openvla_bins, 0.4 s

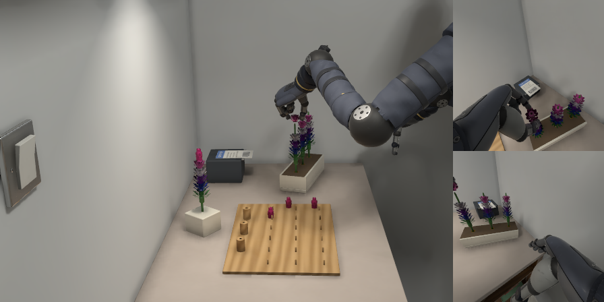R 466 -15 1786, -41 91 5, -49 -27 83, 96, tips 15 -12 123, 21 106 124, 4 106 125, -13 107 122, -28 104 102. L 194 -100 1696, 23 73 64, 90 9 -43, 14, tips 15 -26 124, 15 -67 125, 7 -44 66, -10 -42 58, -22 -41 53. Camera 652, -5 -95 -30

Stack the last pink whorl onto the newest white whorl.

128 128 128 128 128 128 255 128 128 128 128 128 128 128 128 128 128 128 128 128 128 128 130 144 134 128 128 128 0 128 128 128 128 128 128 128 128 128 128 128 128 128 128 128
